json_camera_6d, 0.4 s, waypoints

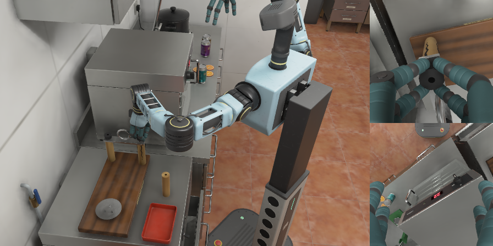R 149 -440 1456, -1 77 64, -67 46 -58, 112, tips 19 -66 131, 19 66 131, -19 66 131, -19 -66 131. L -186 54 1483, -8 76 64, -35 58 -74, 3, tips 19 9 131, 19 -10 130, -19 -10 130, -19 11 130. Base. Camera 1178, 1 -77 -64
{"right": {"position": [0.149, -0.440, 1.456], "rotation": [0.739, 0.436, -0.514, -0.674, 0.463, -0.576], "gripper": 0.112, "thumb": [0.019, -0.066, 0.131], "index": [0.019, 0.066, 0.131], "middle": [-0.019, 0.066, 0.131], "ring": [-0.019, -0.066, 0.131]}, "left": {"position": [-0.186, 0.054, 1.483], "rotation": [0.935, 0.284, -0.215, -0.346, 0.582, -0.736], "gripper": 0.003, "thumb": [0.019, 0.009, 0.131], "index": [0.019, -0.010, 0.130], "middle": [-0.019, -0.010, 0.130], "ring": [-0.019, 0.011, 0.130]}, "base": [0.000, 0.000, 0.000]}

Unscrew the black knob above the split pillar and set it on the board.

{"right": {"position": [0.148, -0.440, 1.456], "rotation": [0.739, 0.436, -0.513, -0.674, 0.463, -0.576], "gripper": 0.112, "thumb": [0.019, -0.066, 0.131], "index": [0.019, 0.066, 0.131], "middle": [-0.019, 0.066, 0.131], "ring": [-0.019, -0.066, 0.131]}, "left": {"position": [-0.190, 0.033, 1.435], "rotation": [0.830, 0.401, -0.387, -0.553, 0.505, -0.663], "gripper": 0.000, "thumb": [0.018, 0.005, 0.129], "index": [0.020, -0.003, 0.127], "middle": [-0.018, -0.002, 0.126], "ring": [-0.018, 0.004, 0.127]}, "base": [0.000, 0.000, 0.000]}
